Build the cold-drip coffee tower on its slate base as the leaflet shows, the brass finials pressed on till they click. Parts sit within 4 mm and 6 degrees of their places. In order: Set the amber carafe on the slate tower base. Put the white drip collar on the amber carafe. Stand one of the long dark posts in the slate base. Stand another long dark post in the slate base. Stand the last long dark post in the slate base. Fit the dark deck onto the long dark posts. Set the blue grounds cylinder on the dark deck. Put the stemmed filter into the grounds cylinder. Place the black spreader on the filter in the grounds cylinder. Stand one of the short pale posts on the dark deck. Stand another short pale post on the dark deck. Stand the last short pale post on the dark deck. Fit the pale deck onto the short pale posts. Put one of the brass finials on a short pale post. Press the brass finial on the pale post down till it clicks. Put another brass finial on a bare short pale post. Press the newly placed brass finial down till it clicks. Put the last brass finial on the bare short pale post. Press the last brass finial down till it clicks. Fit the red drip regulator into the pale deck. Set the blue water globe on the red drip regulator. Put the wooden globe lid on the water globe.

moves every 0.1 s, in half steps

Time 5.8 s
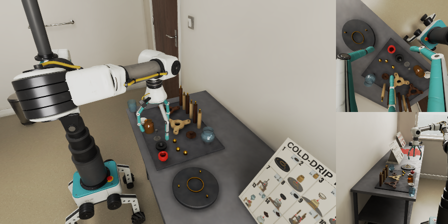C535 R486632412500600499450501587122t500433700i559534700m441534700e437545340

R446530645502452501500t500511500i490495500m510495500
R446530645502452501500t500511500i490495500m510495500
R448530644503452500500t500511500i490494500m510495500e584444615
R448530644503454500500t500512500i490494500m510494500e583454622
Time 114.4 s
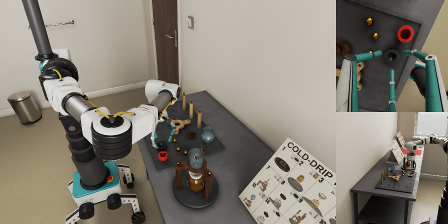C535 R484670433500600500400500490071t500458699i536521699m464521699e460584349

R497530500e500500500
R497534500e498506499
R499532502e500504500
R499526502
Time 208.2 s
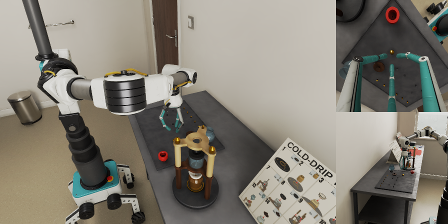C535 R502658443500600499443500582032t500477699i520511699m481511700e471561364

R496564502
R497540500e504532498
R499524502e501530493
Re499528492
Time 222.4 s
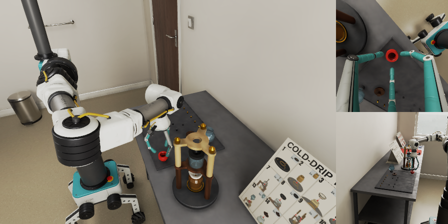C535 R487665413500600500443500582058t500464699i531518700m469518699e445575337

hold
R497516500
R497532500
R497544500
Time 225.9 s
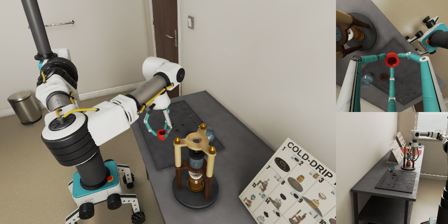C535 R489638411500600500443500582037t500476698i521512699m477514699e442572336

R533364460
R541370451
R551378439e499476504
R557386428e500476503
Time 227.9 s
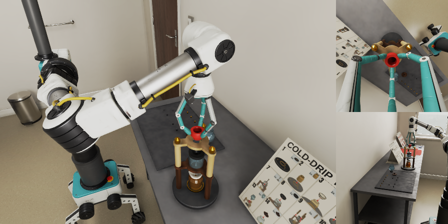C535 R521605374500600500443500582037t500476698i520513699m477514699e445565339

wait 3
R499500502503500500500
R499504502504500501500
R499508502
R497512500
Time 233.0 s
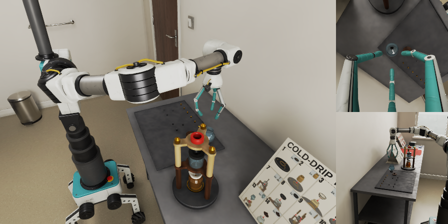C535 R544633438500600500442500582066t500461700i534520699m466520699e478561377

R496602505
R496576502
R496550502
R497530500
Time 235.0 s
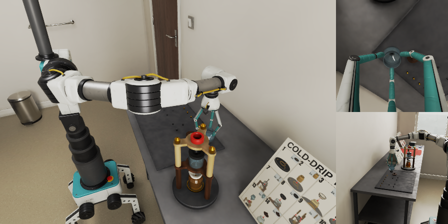C535 R544660438500600500442500582053t500468700i529517700m471517699e480570377

Rt500506500i496497500m504498500
Rt500501500i496497500m501500500
Rt500508498i491495498m509494498
Rt500516495i481489494m519488494
Rt500523493i473485491m528484491
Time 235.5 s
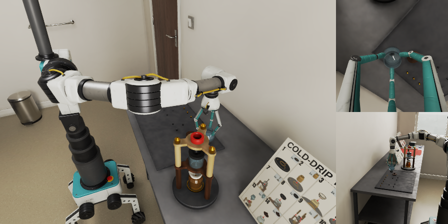C535 R544660438500600500442500582048t500472699i527516699m472516699e480570377

Rt500521494
Ri474484491m527484491
hold
hold
R497482500
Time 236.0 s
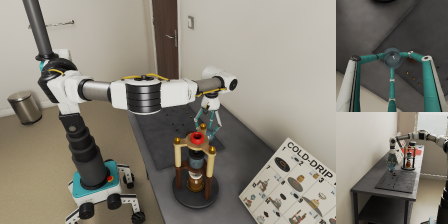C535 R544660438500600500442500582047t500473699i527516699m473516699e480570377

R499464502
R497434503
R496410502
R496386502
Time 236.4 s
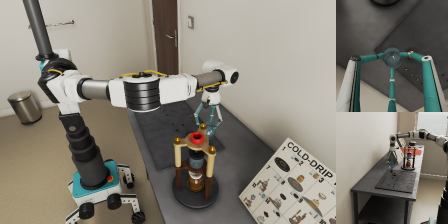C535 R544651438500600501442500582047t500473699i527516699m473516699e479567377

R497368500
R497356500
R496352502499500502500
R493350496
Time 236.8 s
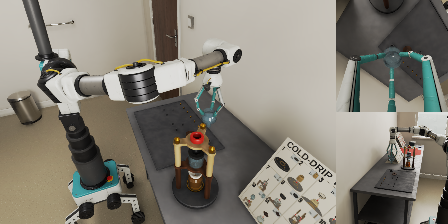C535 R544633438500600501443500582047t500473699i527516699m473516699e478560377

R491352489e488444508
R486354476t500519495i473485491m527484491e483446499
R481358461e476444491
R475368443e471452478
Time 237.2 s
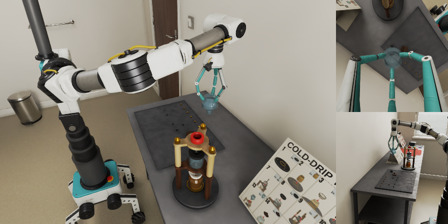C535 R542608434500600500443500582047t500473699i526516699m473516699e475551377

R469378425e467464465
R464390410e462476452
R461400397e457480446
R456416388
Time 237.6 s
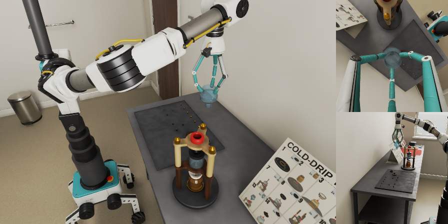C535 R537592420500600501443500582047t500473699i526516699m473516699e470546370

R454426381
R451436378e444496433
R451442375m528485491e439494433
R450450372e443500437
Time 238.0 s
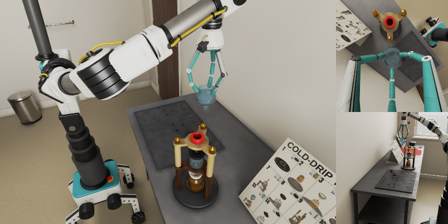C535 R531582401500600501443500582047t500473699i527516699m473516699e461544360

R449458371e438500437
R450474372e435504438
R452494379e434508439
R460522404e447526445
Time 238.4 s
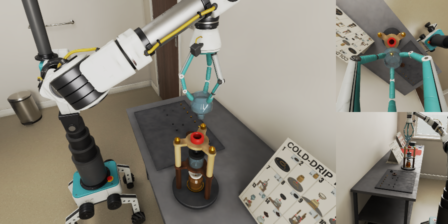C535 R524578381500600501443500582047t500473699i527516699m473517699e451544350

R471546432
R484554463
R490548484
R493532496
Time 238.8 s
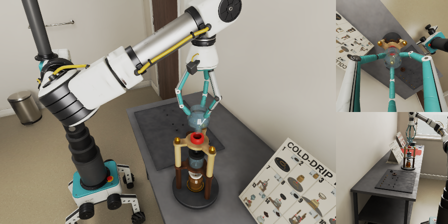C535 R521586374500600500443500582047t500473699i527516699m473517699e446550344

R494520501
hold
hold
hold
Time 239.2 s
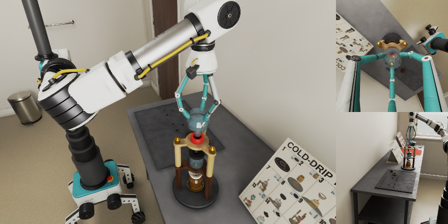C535 R521589374500600500443500582047t500473699i526516699m473516699e446551343

Rt500518495i472485490
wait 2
R499498502
R499500502
R499504502502500501500
R496508502
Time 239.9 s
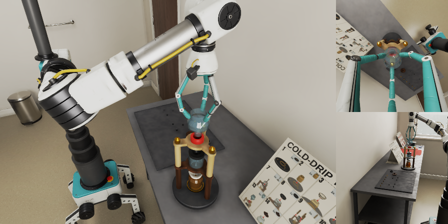C535 R521589374499600500443499582047t500473699i526516699m473516699e446552343

R496512502
R496512502
R496512502
R496512502
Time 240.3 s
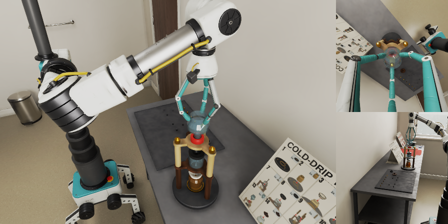C535 R521591374499600501443499582047t500473699i526516699m473516699e446553342

R496514502
R496514502i472486490m529485490
R496514502
R496512502
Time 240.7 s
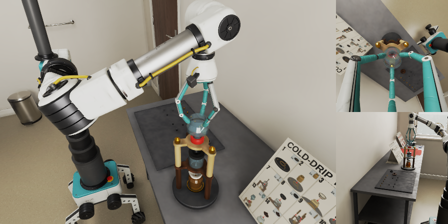C535 R521594374499600501443499582047t500473699i526516699m473516699e445554341

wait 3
Rt500515496i477488492m524488492
R499498502t500506499i490495498m510495498
Rt500499500i500500501m499500500
Rt500499500i501500500m499500500
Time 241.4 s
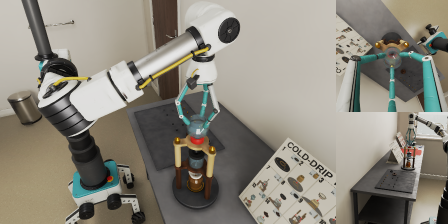C535 R521595374499600501443499582050t500471699i528517700m471517699e445555341

Rt500498500i501501500m499501500
Rt500498500i501501500m499501500
Rt500495500i503502500m496502500
Rt500493500i505502500m495503500
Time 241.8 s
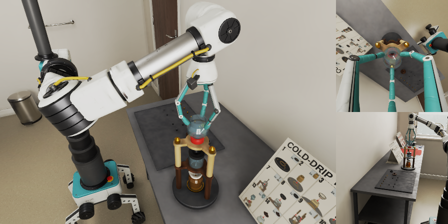C535 R521595374499600501443499582057t500467699i530519700m468519699e445555341

Rt500494500i504501500m497501500
R496496502
Rt500497500i501500500m499500500
R496484502t500496500i503502500m498501500
R497468503t500501500i498499500m501499500
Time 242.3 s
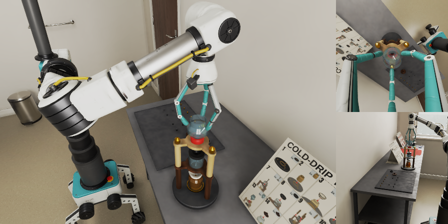C535 R521595374499600501443499582066t500460699i534520700m466520699e445555341

R498442512t500508500i493496500m507496500
R498422524t500511500i490494500m510494500
R498422556t500511500i489494500m510494500
R501440587t500501500i497498499m502499500e523448540
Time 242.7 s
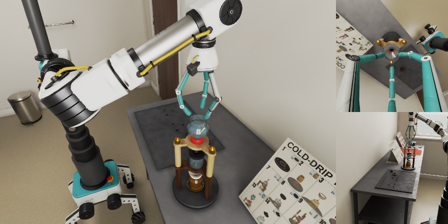C535 R522585377499600501443499582044t500471699i524514700m475514699e447550344

R502474616t500507498i490494497m510495497
R502504635t500503500i497498500m503498500
R501532642m503498501
R501550642t500497501m498501501
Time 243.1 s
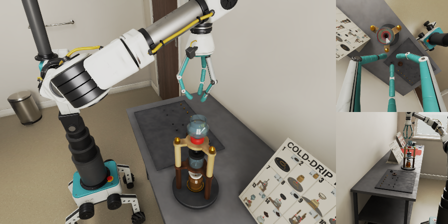C535 R522584396499600500443499582033t500476699i519511699m480512699e452543351

R501564639501500498500t500507498i490494497m510495497
R501570639t500500501i501500500m501500500
R501574636t500502500i498499500m503498500e543494549
R501578633t500498501i506503502m495502502e546496554
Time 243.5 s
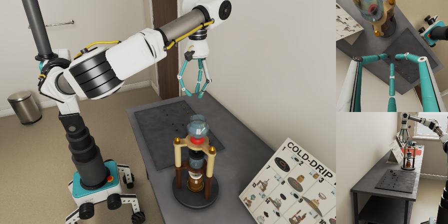C535 R523594417499600500443500582028t500477699i517510699m483510699e459543359

R502586629i503502501
R501594623m497502501
R502602613
R502610606
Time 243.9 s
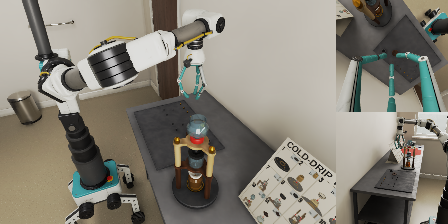C535 R524608436499600500443500582032t500477699i520511700m481511700e467542368

R500618594
R499626582e544534550
R499636567
R497642550500500497500
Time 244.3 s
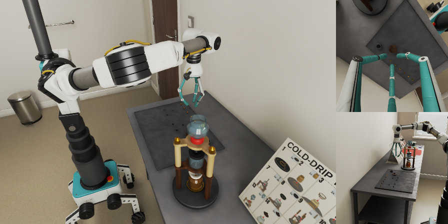C535 R524625448499600500443500582033t500477699i520511700m481511700e474547376

R497648531
R497648516
R496642507
R496630502e520574504
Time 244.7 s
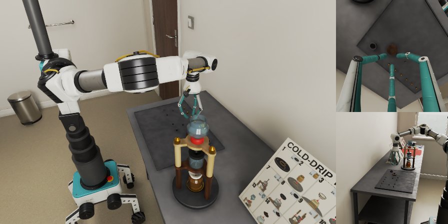C535 R524650453500600500443500582033t500477699i520511700m481511700e478555380

R497604500
R497576500
R497548500
R496528502500500500500
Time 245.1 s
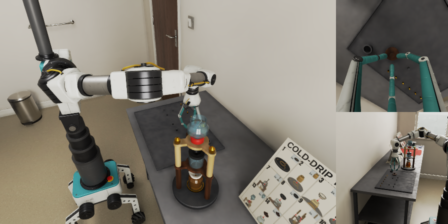C535 R524665453500600500442500582033t500477699i520511700m481511700e480563381

hold
hold
hold
R497498500
hold
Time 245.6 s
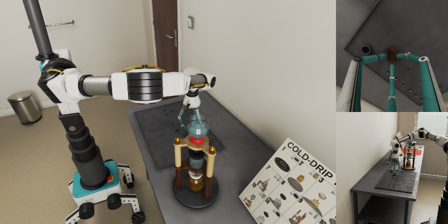C535 R524667453500600500442500582033t500477699i520511700m481511700e481564381

hold
hold
R497512500
R497528500
R497538500
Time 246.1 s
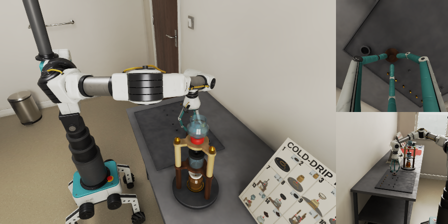C535 R524669453500600500442500582033t500477699i520511700m481511700e481565381

R497536500
R497528500
R497516500
R499508502
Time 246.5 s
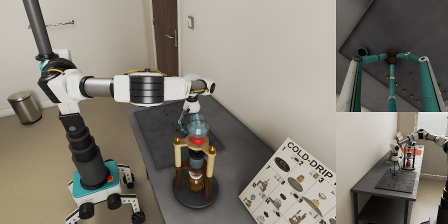C535 R524674453500600500442500582033t500477699i520511700m481511700e482567382

hold
hold
Rt500502500i497499500m503498500
R497498500t500504500i495497500m505497500
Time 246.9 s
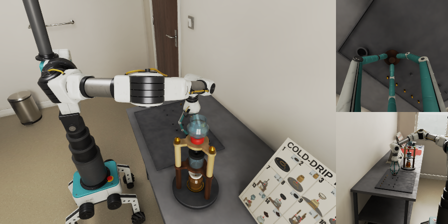C535 R524674453500600500442500582029t500478699i518511700m482510700e482568382

hold
Rt500504501i496497500m505497500
Rt500504501i495497500m505497500
Rt500505500m505497500
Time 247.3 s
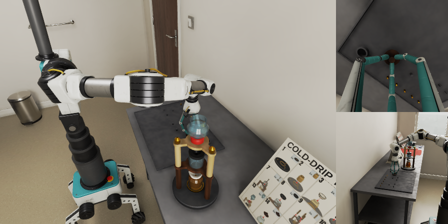C535 R524674453500600500442500582016t500484700i512507700m488507700e482568382

Rt500506500i495498500m505497500
Rt500503499i498499499m502499499
Rt500508497i490494496m510494496
Rt500513495i483490492m518490492
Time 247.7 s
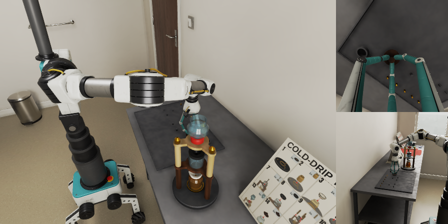C535 R524674453500600500442500582013t500486699i511506699m490506700e482568382

Rt500517494i479487490m522487490
Rt500516494
Ri480488491
hold
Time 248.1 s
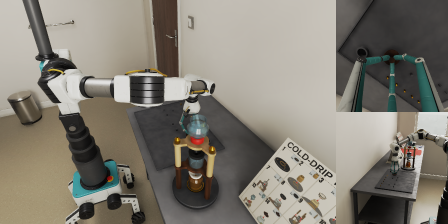C535 R524674453500600500442500582011t500487699i510506699m491506699e482568382

hold
R499480502
R499458502
R499426502
R497398500
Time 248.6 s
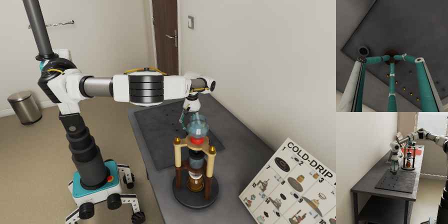C535 R524670453500600500442500582011t500487699i510506699m491506699e481566381

R497376500
R496362499e480444483
R495356491
R495354481
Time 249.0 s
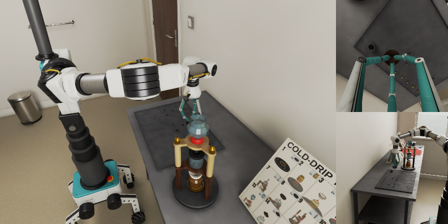C535 R524653453500600500442500582011t500487699i510506699m491506699e478558378

R494358466
R494362454t500515495i479489491m521486490
R493366440
R493370427
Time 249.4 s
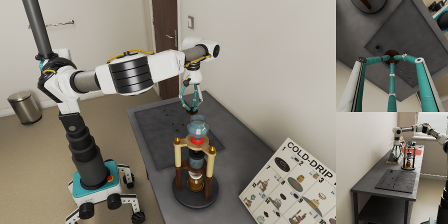C535 R524629446500600500443500582011t500487699i510506699m490506699e473551373

R491378417e456474447
R492384410e454476449
R490390403e453480447
R492394397
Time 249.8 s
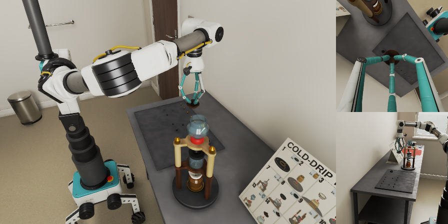C535 R523612433500600500442500582011t500487699i510506699m490506699e466547364

R492400391
R491404389
R491408386
R490410384
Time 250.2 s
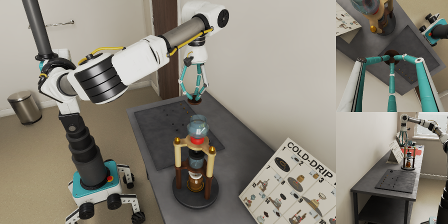C535 R523597416500600500442500582011t500487699i510506699m490506699e459546357

R489412382
R489414382
R491416380e465492473
R489422379e462482476
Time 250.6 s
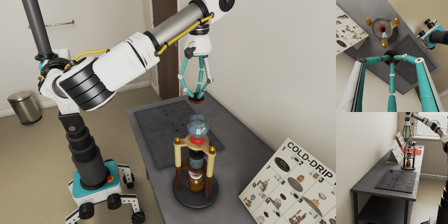C535 R522584397500600500442500582011t500487699i510506699m490506699e454546351

R489438382e458476478
R489460392e460482477
R492496413
R493528437
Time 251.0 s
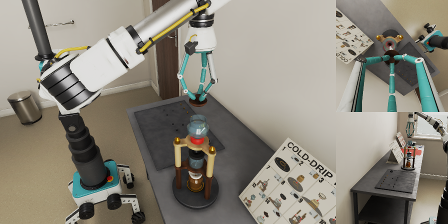C535 R521577380500600500442500582011t500487699i510506699m490506699e447543347

R497542463
R496542483
R497530495
R496520502
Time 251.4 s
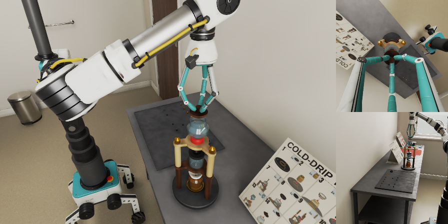C535 R521583375500600500442500582011t500487699i510506699m490506699e446547344

Rt500514495i480489491m522487489
hold
hold
R496498502
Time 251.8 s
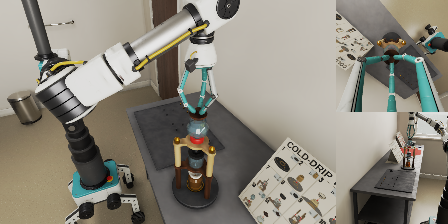C535 R521585375500600500443500582011t500487699i510506699m491506699e445548344

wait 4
R497500503
R497502503
R497506503
R496510502
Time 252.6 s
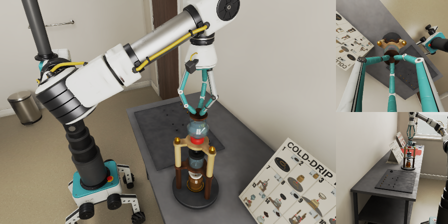C535 R521585375500600500442500582011t500487699i510506699m491506699e445549344

R496512502
R496514502
R497514500e504520495
R497510500e505520497
